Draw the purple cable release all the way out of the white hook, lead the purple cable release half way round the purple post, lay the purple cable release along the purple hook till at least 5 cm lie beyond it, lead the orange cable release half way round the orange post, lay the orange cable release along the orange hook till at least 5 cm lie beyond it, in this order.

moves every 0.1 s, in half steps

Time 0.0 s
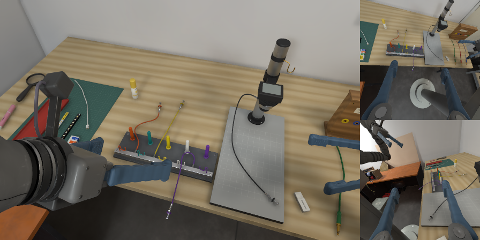C549 R580622324403521512514509599124e657657249 L480590307537574555590486458124e404604253

R500500500500500500492
R488510502494498498500
R468524503486496494478
R444540504476494489500
R422556506468492485464
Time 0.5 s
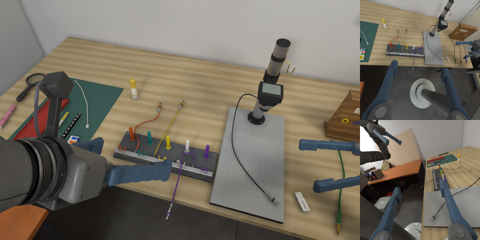C549 R574627325403525508512517598097e657657252 L480590307537574555590486458124e403604253

R406568507462492483500e490500568
R398574509459492481485e480504577
R394578511457494481500e466510579
R392580511455498481484e454514577
R390582511455504481500e442522566
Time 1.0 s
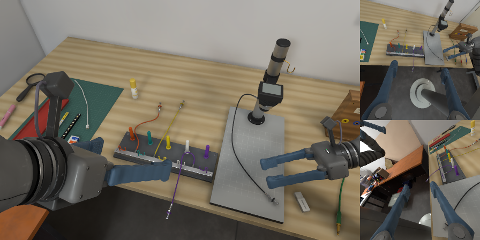C549 R556640327407536495511540591059e653658267 L480590307537575555590486458124e404604253

R388580511454508483488e430526554
R390578511456516483500e423532538
R392576511460522485494e417536522
R398572511462528487500e416536504
R404566513466532487495e416536492
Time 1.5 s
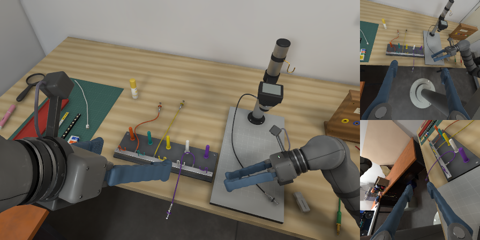C549 R534656329410544492524563573042e637664274 L480590307537575555590486458124e404604253

R410562514468536489500
R416558512470540489496
R422556512472542489500
R426554512474542489495
R430550512476542489500
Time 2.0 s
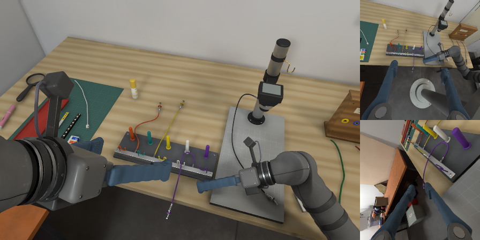C549 R517668331414550505546574549028e621670269 L480590307537574555590486458124e403604253

R432548510476542489500e443514480
R440542510480538491500e462506495
R450536509484532492500e486500512
R466526505490522496500e500496518
R482514504494514498497
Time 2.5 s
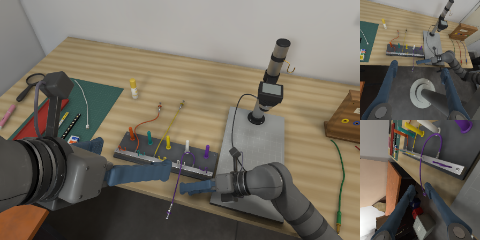C549 R505676333420557519560576526028e614672268 L480590307537574555590486458124e404604253

hold
R498502500
R500500500500500500500
hold
R500500500
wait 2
R490512502
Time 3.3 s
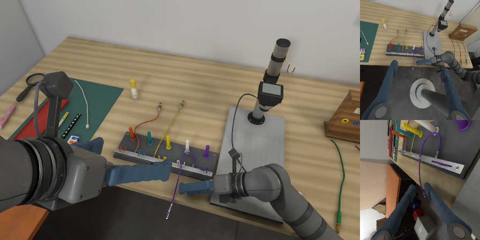C549 R504677333420557520560576524025e614671269 L480590307537574555590486458124e404604253

R480522505500500500496
R470528509
R464526511500500500493e478500513
R460516509e483496526
R460508505e491492536
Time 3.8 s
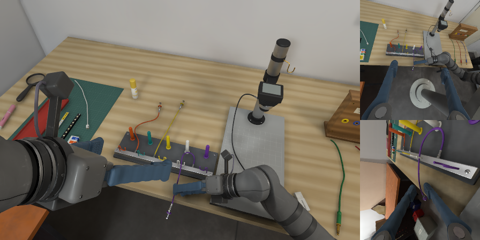C549 R499681335420557520560576524018e611671270 L480590307537574555590486458124e404604253

R470504503e495492530
Re500496518
hold
R498500500500500500482
hold
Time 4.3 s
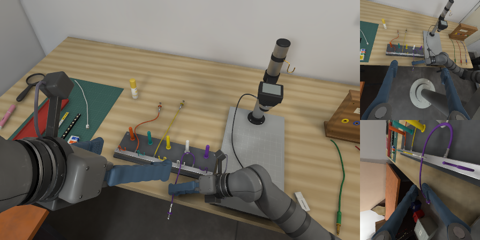C549 R495682335420557520561576524003e610671274 L480590307537574555590486458124e404604253

hold
hold
hold
hold
R506476508502500500500
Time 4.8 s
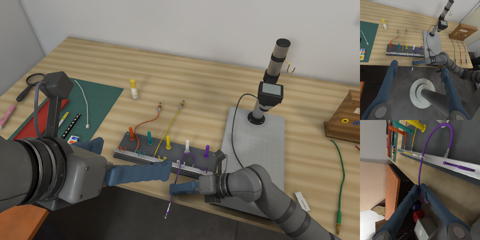C549 R495681335420557520560576524003e610671274 L480590307537574555590486458124e404604253

R512452516e515486540
R519432531
R527426541496500500500
R535424555484500502500
R544430567474502503500
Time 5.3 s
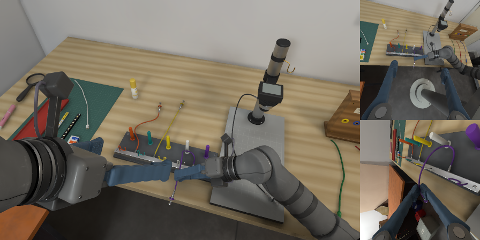C549 R499670341420557519560576523003e613667284 L480590307537574555590486458124e404604253

R548440571464508507500
R550454571460516509500
R548468567464526509500e509482528
R546478563468534509500e516488516
R544488557474540507500e518496502
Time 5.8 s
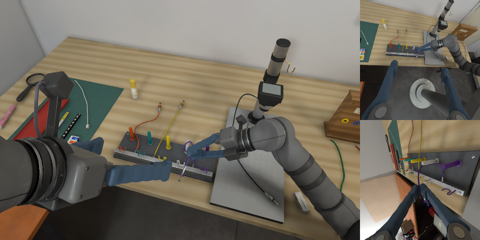C549 R508661355419557515557582496003e615661294 L480590307537574555590486458124e404604253

R546490557478544505500e522496499
R555494556480544505500e532496495
R567496552484542504500
R585504538490530504500
R599514521
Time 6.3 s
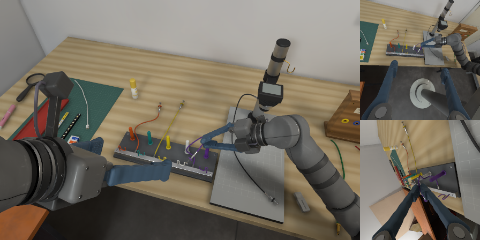C549 R522660366424557530549581468003e621661293 L480590307537574555590486458124e404604253

R602532499
R597546477
R575558452500496500500
R554562433500488500500
R522550419500474500500
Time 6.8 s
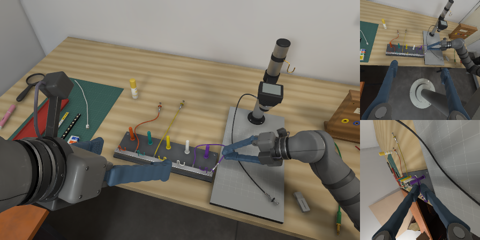C549 R538668361423557530548582469002e635662280 L480590307537574555590486458124e404604253

R494534410500464498500
R460510413500458500500
R432492424498458500500e485494534
R410482444498468500500
R397480461498478500500
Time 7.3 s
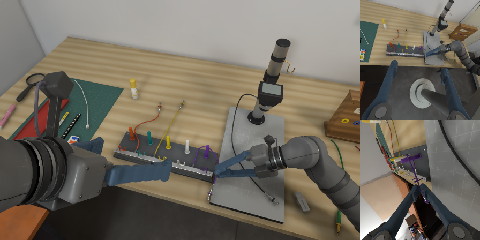C549 R528670344418557508555581482003e637662281 L480590307537574555590486458124e404604253

R401484479500488500500
R414488492
R444492498
R470496499
R488498500
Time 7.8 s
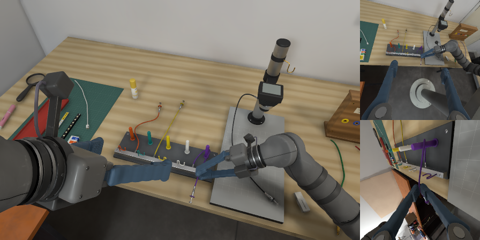C549 R515669342418557505556581484003e626662288 L480590307537574555590486458124e404604253

hold
hold
hold
hold
R502514498504500500500
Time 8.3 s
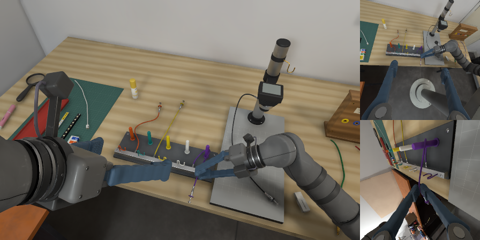C549 R514668342418557506556582485003e626663288 L480590307537574555590486458124e404604253

R504528494508498498500
R504540492512496498500
R502542492516494498500
R500544494522492499500
R500542496524490497500
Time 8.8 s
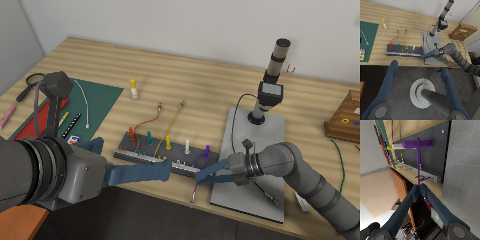C549 R515675341418557508557582493003e628664284 L480590307537574555590486458124e404604253

R500530498
R500516498510496498500
hold
hold
hold
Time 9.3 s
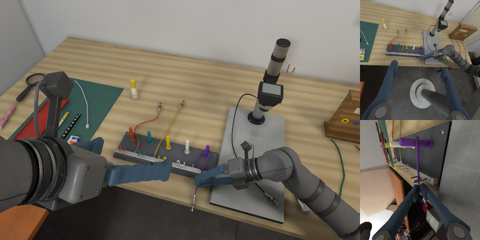C549 R515679341419557510558582502003e629664282 L480590307537574555590486458124e404604253

hold
hold
R500500500500500500523
hold
hold
hold
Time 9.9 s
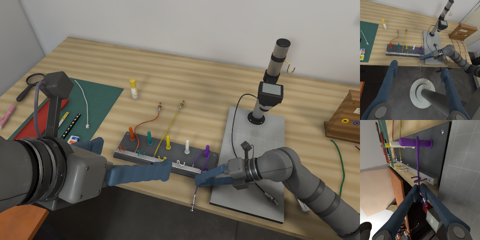C549 R515679341419557510558582502006e629664282 L480590307537574555590486458124e404604253

hold
hold
R502498500 L500502504500500500491
R514490498 L499514524502498500500
R530480497500500500504 L501528552502496500477
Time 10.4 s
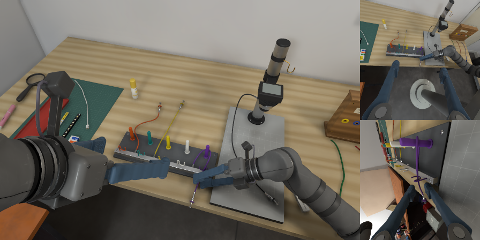C549 R516678341419557510558582502029e629664282 L480591309537574556590486459108e404605253

R548466493e538488493 L502548584504492502500
R562452492500500500504e550484493 L501560608506490502485
R568440490 L501568620508488502500
R570434492500498500504 L503574624508488502485
R566432492 L501576626510488504500e537554529
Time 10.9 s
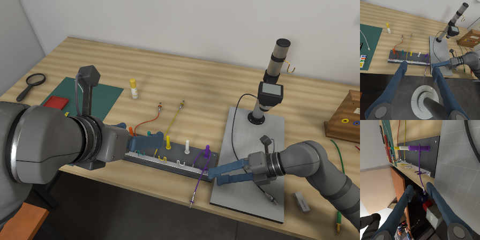C549 R529668339419557510558581502038e639661281 L480604330533573560593488464072e408612256

R560432492 L501578628510488504484e539554529
R550438493 L501580626510488504500e533540525
R538450495 L501582626508486502485e527528523
R522468497 L501582624510486502500e523516525
R510484498500500500503 L501582624510488502495e527516529
